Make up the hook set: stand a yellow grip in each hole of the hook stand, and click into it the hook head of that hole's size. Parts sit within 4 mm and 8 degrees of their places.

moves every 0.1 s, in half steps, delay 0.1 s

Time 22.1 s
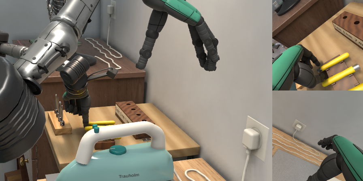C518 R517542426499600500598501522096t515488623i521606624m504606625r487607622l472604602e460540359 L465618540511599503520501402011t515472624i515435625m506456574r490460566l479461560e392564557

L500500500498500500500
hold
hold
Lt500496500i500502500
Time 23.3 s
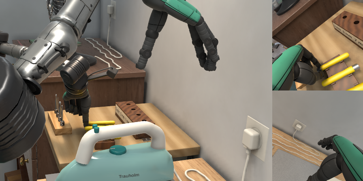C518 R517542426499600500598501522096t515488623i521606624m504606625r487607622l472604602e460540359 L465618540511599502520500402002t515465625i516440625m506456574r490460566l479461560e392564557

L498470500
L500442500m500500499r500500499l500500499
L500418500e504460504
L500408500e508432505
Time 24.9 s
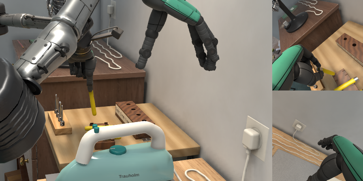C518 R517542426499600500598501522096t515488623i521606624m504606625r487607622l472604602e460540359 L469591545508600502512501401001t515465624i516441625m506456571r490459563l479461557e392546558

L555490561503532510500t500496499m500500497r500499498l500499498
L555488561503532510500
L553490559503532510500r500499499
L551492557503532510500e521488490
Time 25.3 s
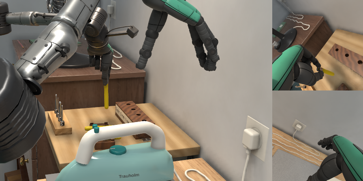C518 R517542426499600500598501522096t515488623i521606624m504606625r487607622l472604602e460540359 L482588559498600502486501401001t515465624i516441625m506456568r490458561l479460555e396545557

L552494555501530508500
L550494552501524506500
L544500550502514504500
L540502546
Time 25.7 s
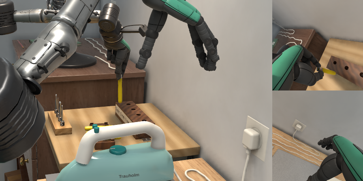C518 R517542426499600500598501522096t515488623i521606624m504606625r487607622l472604602e460540359 L491588569492600503470501405001t515465624i516441625m506456568r490458561l479460555e400543554

L531504535
L520504522
hold
L502498502
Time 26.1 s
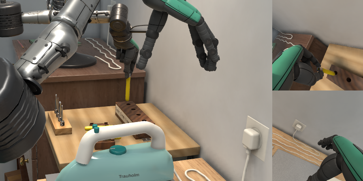C518 R518542426499600500598501522096t515488623i521606624m504606625r487607622l472604602e460540359 L496589576492600503469501405001t515465624i516441625m506456568r490458561l479460555e406544551

hold
hold
L502508498502500498500
L502516498504500498500
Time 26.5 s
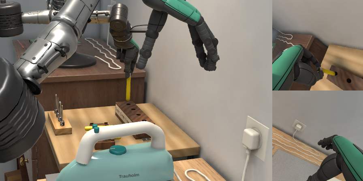C518 R517542426499600500598501522096t515488623i521606624m504606625r487607622l472604602e460540359 L496589576493600504469501405001t515465624i516441625m506456568r490458561l479460555e406544551

L502522500
L500524500
hold
L498504500
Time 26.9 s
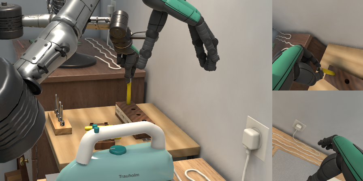C518 R517542426499600500598501522096t515488623i521606624m504606625r487607622l472604602e460540359 L497593575493600505469503405001t515465624i516441625m506456568r490458561l479460555e406545551

hold
hold
L500516500
L502532500502500500500
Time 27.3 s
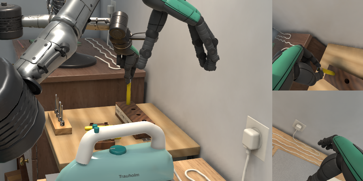C518 R517542426499600500598501522096t515488623i521606624m504606625r487607622l472604602e460540359 L497595575493600505469503405001t515465624i516441625m506456568r490458561l479460555e406546552

L500538500
L500530500e500504500
L500518500
L500504498
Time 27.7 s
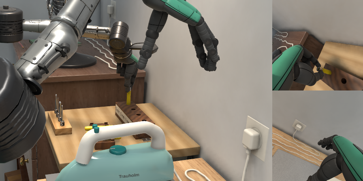C518 R517542426499600500598501522096t515488623i521606624m504606625r487607622l472604602e460541359 L497601576493600506469504405001t515465624i516441625m506456568r490458561l479460555e406548551

hold
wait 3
L500500500t500498500i500502500
L498502500t500501500i500501500
Li500499500
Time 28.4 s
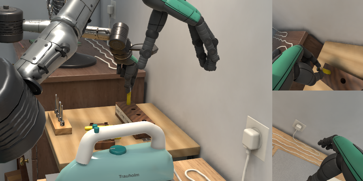C518 R517542426499600500598501522096t515488623i521606624m504606625r487607622l472604602e460540359 L497601575493600506469504405002t515465624i516440625m506456568r490458561l479460555e406548551

L498496500t500502500i500498500
L498470496t500502500i500497500
L497450486500496500500t500503500i499497500
L490470455500484502500t500504500i499497500m500500502r500500502l500500501
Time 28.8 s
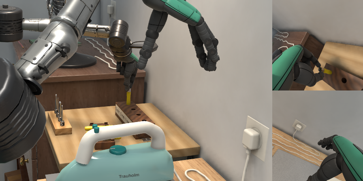C518 R518542426499600500598501522096t515488623i521606624m504606625r487607622l472604602e460541359 L497598575493600506469504405005t515467624i516439625m506456568r490458561l479460555e406547552

L482510422498470504500l500501503
L480534406498464504500i500498500m500500502
L478542402498462504500m500500502r499500502l501501503e534510475
L476544402498462506500m500500502l500500502e537510471
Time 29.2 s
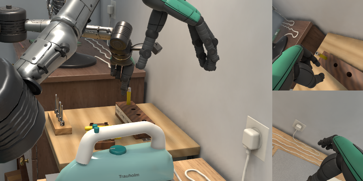C518 R517542426499600500598501522096t515488623i521606624m504606625r487607622l472604602e460540359 L493600559491600503490503401010t514471624i515436625m506456570r490458563l478461557e409547549

L476540406498464506500t501501500m500500502r500500502
L479536420498470504500m500500502l500500501
L485528437496476504500r500501501e526508476
L490520457496482504500m500500502r500501501e520498482
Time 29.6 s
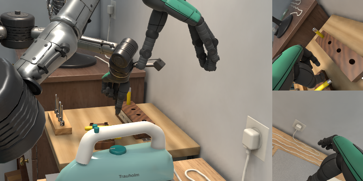C518 R518542426499600500598501522096t515488623i521606624m504606625r487607622l472604602e460540359 L488607541488599500513501401011t515471624i515435625m507456573r490459565l478461559e416550544

L494510473498490502500e513494487
L497504488500496500500
L498500496r500500501
hold
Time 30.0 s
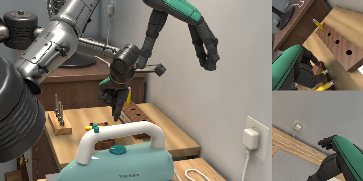C518 R517542426499600500598501522096t515488623i521606624m504606625r487607622l472604602e460540359 L487609536488599498520501402011t515472624i515435625m507456574r490459565l478461559e419550541

hold
L500522502
L500542502
L500544502
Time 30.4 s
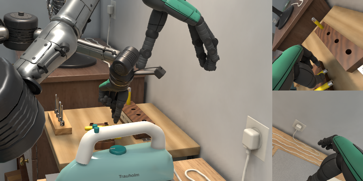C518 R517542426499600500598501522096t515488623i521606624m504606625r487607622l472604602e460540359 L487613536487599498520500402011t515472624i515435625m507456574r490459566l478461560e419550541

L500532502500498500500
L500516500
hold
hold
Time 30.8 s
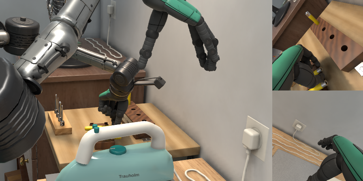C518 R517542426499600500598501522096t515488623i521606624m504606625r487607622l472604602e460540359 L487618536487599498521500402011t515472624i515435625m507456574r490459566l478461560e420554540

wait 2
Lt500496500i500504500
hold
Lt499496500i500505500
Lt500496500i501505500
Lt500496500i501505500
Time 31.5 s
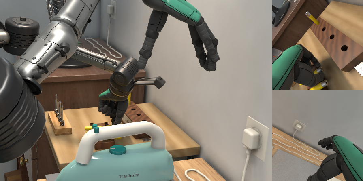C518 R517542426499600500598501522096t515488623i521606624m504606625r487607622l472604602e460540359 L487618536487599498521500402005t515468624i515440625m507456574r490459566l478461560e420554540

Lt500496500i501505500
Lt500500499i500501499m500500499r500500499
Lt500500499l500500499
L498484500m500500498r500500498
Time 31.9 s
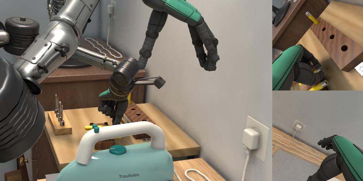C518 R517542426499600500598501522096t515488623i521606624m504606625r487607622l472604602e460540359 L487618536487599498521500402003t515467624i516442626m507456574r490459566l478461560e420554540

L498456500
L500428500l501500499e496456504
L500410500e500432498
L500410500e494422496
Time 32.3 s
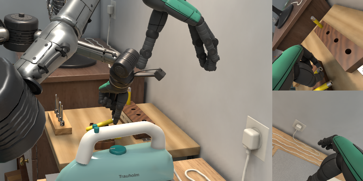C518 R517542426499600500598501522096t515488623i521606624m504606625r487607622l472604602e460540359 L487608536487599498521501402004t515467624i516441625m507456572r490460564l479461558e419545541

L500422498e497436492
L500442498e495450492
L498462500e499464492
L500480500e496480496
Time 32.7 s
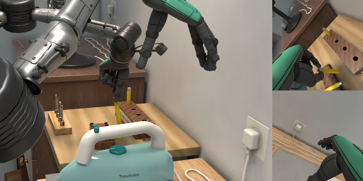C518 R517542426499600500598501522096t515488623i521606624m504606625r487607622l472604602e460540359 L487593536487599498521501402004t515467624i516441625m507456572r490460564l479461558e418534539

L500492500
hold
hold
hold
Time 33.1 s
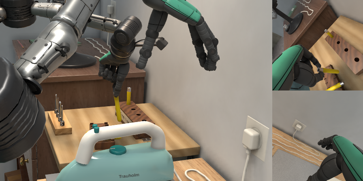C518 R517542426499600500598501522096t515488623i521606624m504606625r487607622l472604602e460540359 L487591536487599498521501402004t515467624i516441625m507456572r490460564l479461558e418533539

L507496517500510504500t501496499i500503499m500500499r500500499l500500499
L515494531501522510500t501495499m500500497r500500498l500499498
L522492544503530514500r500500497
L526492548503534514500i500503499m500500497l500499498
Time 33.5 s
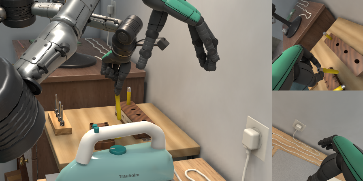C518 R517542426499600500598501522096t515488623i521606624m504606625r487607622l472604602e460540359 L489591539484599499514501401002t515466624i516442625m507456571r490460563l479461557e418533539

L526492550503534514500r500499498
L526492548503536514500m500500498l500500499
L524494546503536514500
L522496544503534514500
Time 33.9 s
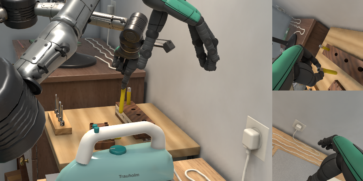C518 R517542426499600500598501522096t515488623i521606624m504606625r487607622l472604602e460540359 L494589550473596506488503401002t515466624i516442625m507456568r490459561l479460555e420534537

L522498546501526510500
L524498550501516506500
L520500544e513504485
L515504531
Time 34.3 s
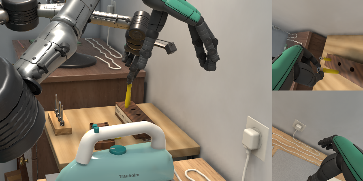C518 R517542426499600500598501522096t515488623i521606624m504606625r487607622l472604602e460540359 L499588562466593513469502405002t515466624i516442625m507456568r490459560l478460555e422535535

hold
L502500504
hold
hold
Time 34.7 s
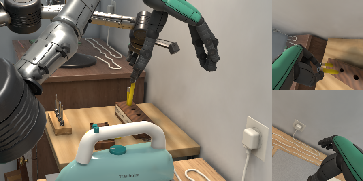C518 R518542426499600500598501522096t515488623i521606624m504606625r487607622l472604602e460540359 L501589564466593513469502405002t516466624i516442625m507456568r490459560l478460555e423536534

L504502496499500494500
L508504495499502490500
L508502495499502490500
L506502497499500494500
